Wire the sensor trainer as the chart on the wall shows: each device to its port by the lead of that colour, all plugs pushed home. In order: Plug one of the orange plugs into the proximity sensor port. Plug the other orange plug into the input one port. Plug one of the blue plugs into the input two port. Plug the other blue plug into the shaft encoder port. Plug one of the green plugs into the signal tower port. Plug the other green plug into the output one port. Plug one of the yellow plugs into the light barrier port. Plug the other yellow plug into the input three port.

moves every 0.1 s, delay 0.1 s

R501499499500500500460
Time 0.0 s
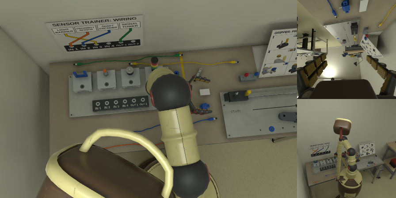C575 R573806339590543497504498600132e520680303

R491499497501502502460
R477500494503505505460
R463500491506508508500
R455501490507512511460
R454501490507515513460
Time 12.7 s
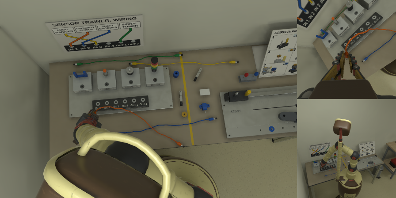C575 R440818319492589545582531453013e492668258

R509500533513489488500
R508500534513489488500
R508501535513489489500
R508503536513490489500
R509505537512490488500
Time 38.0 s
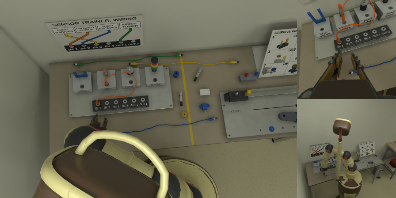C575 R445843317498585553598511486031e466683269

R503498495483509508500
R503497495483509509500
R503497495483509509500
R503498494483508510500
R503499494484508510500
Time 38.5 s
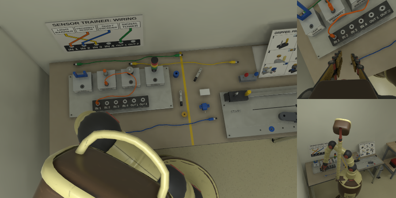C575 R445842314491596526592518466031e475677276

R504498494484508511500
R503498495484508511500
R504498495484508511500
R504498495484508511500
R503498494484508511500
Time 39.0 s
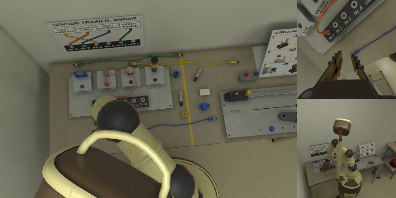C575 R447842312475597501583522448031e487676284

R503498494485509512500
R504498494486510512500
R504497495486510512500
R504497494487511511500
R504498494488512511500
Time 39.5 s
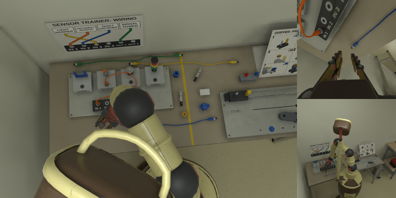C575 R448841310454587483568522430031e496681293

R505497494489514510500
R507497492491516508500
R509498491493518505500
R511499490495519502500
R512501489496520499500
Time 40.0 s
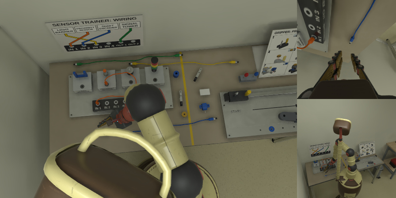C575 R451841307438577485543517411031e504685298

R513505488496520497500
R509515490497517496500
R503527492497514496500
R497532496498509497500
R494529499
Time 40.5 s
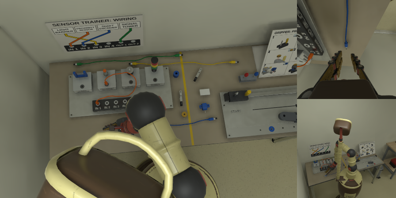C575 R455849303440580498515509402031e503689294

R494518501
R498507499
hold
hold
Re487499518
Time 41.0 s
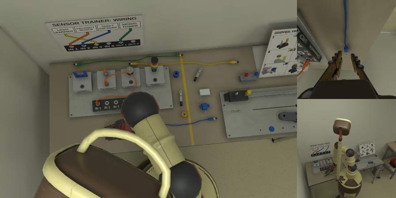C575 R453856303440580499514509401031e500697296

hold
R500500500
R500501500501499500500
R501502500
R501503500501499500500
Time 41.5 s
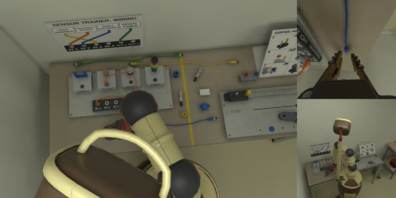C575 R453857304440580499514509401031e499697297

R501503501
R500503501501499500500
R500503501
R500504500
R501504499
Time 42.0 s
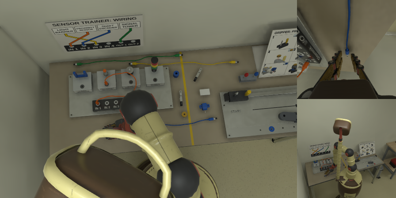C575 R452859305440580499516510402031e499700298

R501504498
R501503499
R500503499
R501504499
R501504499
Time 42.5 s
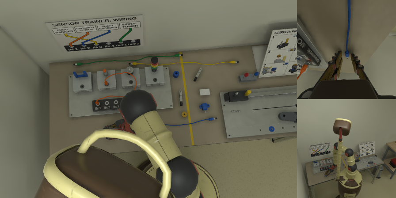C575 R452862305441580499516510402031e498702299

R501504499
R501498499
R501498498
hold
hold
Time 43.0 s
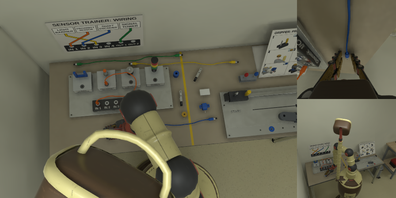C575 R453863305441580499516511402031e498703299

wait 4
R500499499
hold
hold
R500499499500499501468
hold
R501499499500500500500
hold
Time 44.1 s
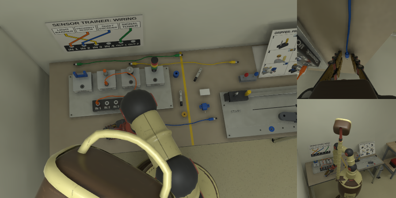C575 R453863305440580499516511402031e498704300

hold
R501499497
hold
hold
hold
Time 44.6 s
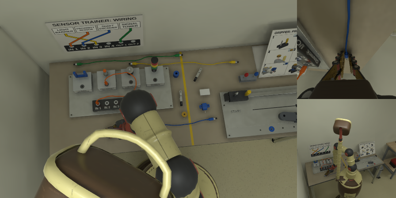C575 R453863305440580499516511402014e498703299

hold
hold
hold
R500492499
R500479499
R498465497502498499500
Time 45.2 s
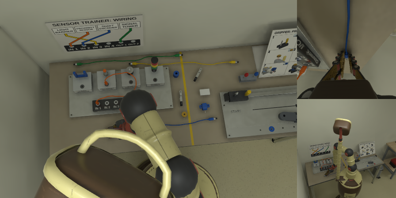C575 R453862305440580499516510402013e498703299

R496457493506495496500
R492457489509492492500
R489462486512490490500
R487468485513488489500
R487473485513488489500
